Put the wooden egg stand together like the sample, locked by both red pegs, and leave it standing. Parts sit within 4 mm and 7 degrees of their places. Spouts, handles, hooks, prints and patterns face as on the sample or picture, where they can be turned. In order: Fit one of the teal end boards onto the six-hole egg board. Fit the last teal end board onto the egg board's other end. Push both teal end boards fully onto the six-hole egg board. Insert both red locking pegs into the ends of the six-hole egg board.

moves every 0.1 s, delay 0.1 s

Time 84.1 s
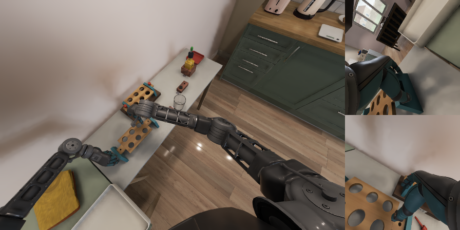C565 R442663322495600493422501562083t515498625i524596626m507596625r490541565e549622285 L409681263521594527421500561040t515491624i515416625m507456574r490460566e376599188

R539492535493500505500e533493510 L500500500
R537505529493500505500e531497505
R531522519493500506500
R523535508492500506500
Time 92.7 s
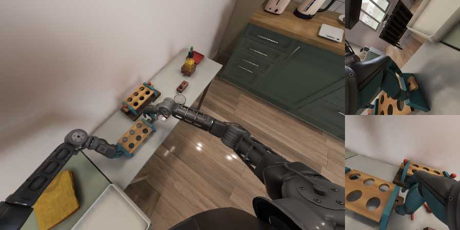C564 R461680324478594474423500563025t515519624i515574625m506544574r490541566e572632283 L424677274520595525418502557027t515483625i515425626m506456574r490460566e382604196

Rt500502500i499495500 L535476527491478498500t500492500i500506500
Rt500503500 L534475535490475498500t501496499i501507499r500500499
R500499500i500497500 L531477541489473497500t500497500i500502500r500499500
R500495503t501509498i502491498m500500499r500500499 L526482546488471497500t500499500
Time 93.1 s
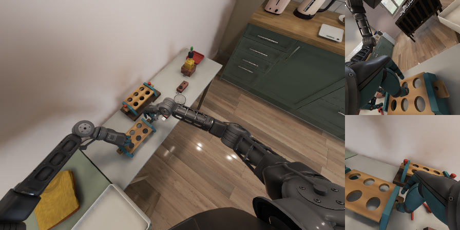C564 R461680324478594474423500564017t515524624i515568626m506544574r490541566e572632283 L437667287515597517404510527015t515475624i515434625m506456574r490460566e384604204

R501489507t500503499i500497499m500500501r500499500 L521486549488471497500r500500501e514499532
R503482515500503499500t500500501i499502500m500500501 L518490550489471498500
R507478523500507499500t500497501i499505501r500500501 L516494551489471498500
R513480532501513499500 L517501550488471497500
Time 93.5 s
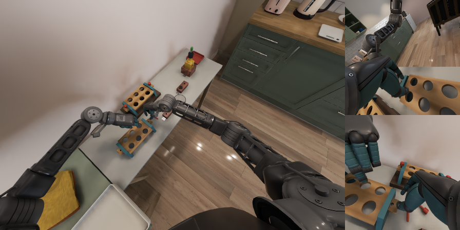C565 R457670327478594475425500566013t515527624i515566625m506544574r490540566e567627282 L441658305513599506403514483015t515474625i515432626m507456574r490460567e385600216

R518488538501518498500e505494507 L519506548488471497500
R520503539502523497500e502498503 L520513544489471498500
R519518538502524497500 L520519540489471499500
R516530529501521498500 L519527534489471498500
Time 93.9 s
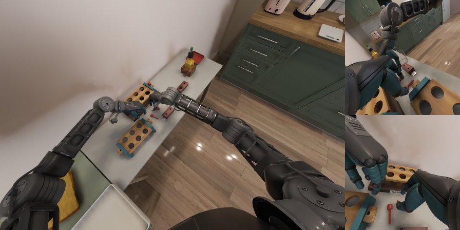C564 R469672345476596483446501584014t515526624i515567625m506544574r490540566e573629287 L454665327517598494420511442015t515474625i515432626m507456574r490460567e401605231

R511533522501517498500 L517534528490473498500
R507529514501511498500 L513537520491478499500e527507517
R503521508501506499500 L509536514493483499500e525507513
R501512504 L504528509496489500500
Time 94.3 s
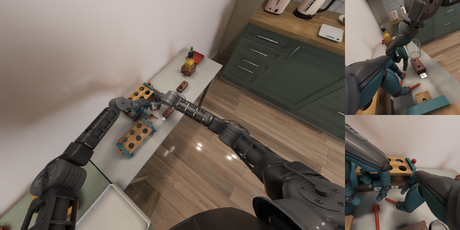C564 R474684354475596489465501594014t515526624i515567625m506544575r490540566e570631285 L461679338523596487445502416015t515474625i515432626m507456574r490460567e413607241

L501520504498494500500
L499511502
hold
R500500500
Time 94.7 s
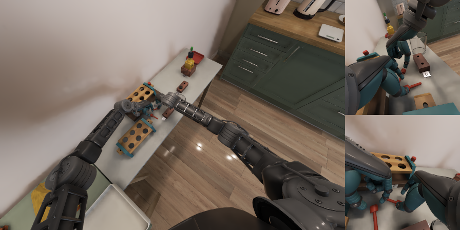C564 R474686355475596490466501594014t515526624i515567625m506544575r490540566e569632284 L462686340525596486452500412015t515474625i515432626m507456574r490460567e420610244

hold
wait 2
R500506500 L500506500500499500500
R501513500 L500513500
R501520499500501500500 L501519499
